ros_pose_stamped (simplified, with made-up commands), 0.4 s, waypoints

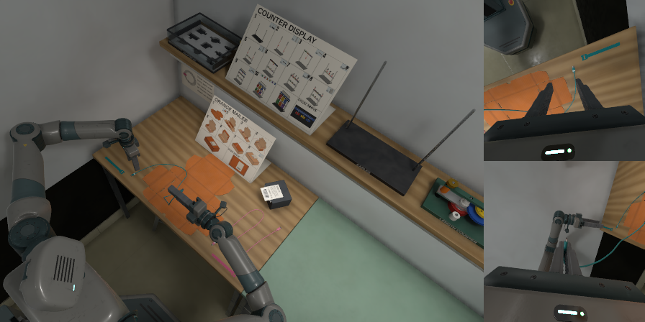R 513 115 1193, 0 100 -1, 0 -1 -100, 5. L 564 457 973, 0 -1 -100, 23 97 -1, 60. Base. Camera 137 -395 2308, 49 29 -82, 64 -76 11
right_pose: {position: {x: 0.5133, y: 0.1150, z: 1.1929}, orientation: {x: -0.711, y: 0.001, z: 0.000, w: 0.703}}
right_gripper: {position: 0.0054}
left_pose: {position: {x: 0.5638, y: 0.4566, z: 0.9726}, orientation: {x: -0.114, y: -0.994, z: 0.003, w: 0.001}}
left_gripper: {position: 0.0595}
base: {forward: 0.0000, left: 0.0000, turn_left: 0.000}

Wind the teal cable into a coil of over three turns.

right_pose: {position: {x: 0.5132, y: 0.1147, z: 1.1929}, orientation: {x: -0.710, y: 0.001, z: 0.000, w: 0.704}}
right_gripper: {position: 0.0000}
left_pose: {position: {x: 0.5657, y: 0.4963, z: 0.8824}, orientation: {x: -0.127, y: -0.992, z: 0.002, w: -0.002}}
